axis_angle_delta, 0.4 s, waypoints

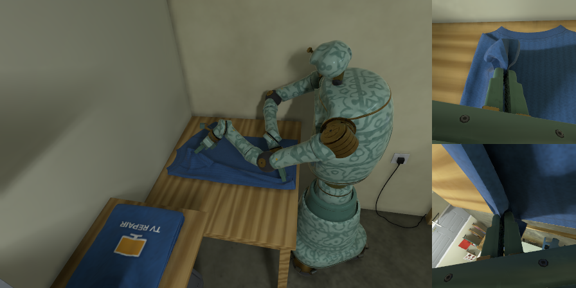R 258 155 45, -35 64 -68, -30 -77 -57, 4. L 716 79 109, 74 21 -64, -2 -94 -33, 5. Base. Camera 238 1051 1042, 27 -72 -64, -96 -25 -12

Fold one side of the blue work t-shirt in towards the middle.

right position: -0.2 -0.8 -0.5; rotation: 0.79 -0.53 -0.30 4.3; gripper: 0.0
left position: -0.1 -2.4 -3.0; rotation: 0.46 0.12 -0.88 3.0; gripper: 0.0
base: 0.0 0.0 0.0
